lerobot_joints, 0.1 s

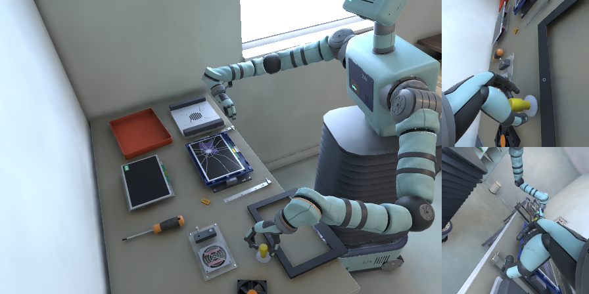R joints 70 40 -37 55 150 -112 -49, 579 -154 53, -9 27 -96, -29 91 29, 23, tips 14 15 90, 13 64 92, 5 36 62. L joints 28 57 3 91 79 -80 -5, 574 460 31, 15 27 -95, -88 48 0, 34, tips 7 -13 104, 18 -65 105, 4 -56 94. Torso joints 175. Base. Camera 677 924 797, -3 -77 -64, -99 11 -8
{"right_j1.pos": 69.6, "right_j2.pos": 40.0, "right_j3.pos": -37.0, "right_j4.pos": 54.5, "right_j5.pos": 149.7, "right_j6.pos": -112.1, "right_j7.pos": -49.3, "right_grip.pos": 28, "right_thumb_x.pos": 13.5, "right_thumb_y.pos": 14.9, "right_thumb_z.pos": 90.3, "right_index_x.pos": 13.4, "right_index_y.pos": 64.2, "right_index_z.pos": 91.7, "right_middle_x.pos": 5.4, "right_middle_y.pos": 36.3, "right_middle_z.pos": 61.9, "left_j1.pos": 28.2, "left_j2.pos": 56.7, "left_j3.pos": 3.3, "left_j4.pos": 91.1, "left_j5.pos": 78.6, "left_j6.pos": -79.8, "left_j7.pos": -4.9, "left_grip.pos": 43, "left_thumb_x.pos": 6.9, "left_thumb_y.pos": -13.4, "left_thumb_z.pos": 103.6, "left_index_x.pos": 17.6, "left_index_y.pos": -65.0, "left_index_z.pos": 104.9, "left_middle_x.pos": 4.0, "left_middle_y.pos": -56.0, "left_middle_z.pos": 93.6, "t1.pos": 175.1, "forward.pos": 0.0, "left.pos": 0.0, "turn_left.pos": 0.0}

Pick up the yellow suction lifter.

{"right_j1.pos": 69.6, "right_j2.pos": 40.0, "right_j3.pos": -37.0, "right_j4.pos": 54.5, "right_j5.pos": 149.7, "right_j6.pos": -112.1, "right_j7.pos": -49.3, "right_grip.pos": 28, "right_thumb_x.pos": 14.1, "right_thumb_y.pos": 14.1, "right_thumb_z.pos": 90.3, "right_index_x.pos": 14.0, "right_index_y.pos": 64.4, "right_index_z.pos": 92.0, "right_middle_x.pos": 5.4, "right_middle_y.pos": 36.5, "right_middle_z.pos": 61.7, "left_j1.pos": 28.1, "left_j2.pos": 56.9, "left_j3.pos": 3.4, "left_j4.pos": 91.3, "left_j5.pos": 78.8, "left_j6.pos": -80.0, "left_j7.pos": -4.8, "left_grip.pos": 44, "left_thumb_x.pos": 7.0, "left_thumb_y.pos": -13.9, "left_thumb_z.pos": 103.7, "left_index_x.pos": 17.5, "left_index_y.pos": -65.7, "left_index_z.pos": 104.9, "left_middle_x.pos": 4.0, "left_middle_y.pos": -58.7, "left_middle_z.pos": 99.1, "t1.pos": 175.1, "forward.pos": 0.1, "left.pos": 0.1, "turn_left.pos": 0.0}
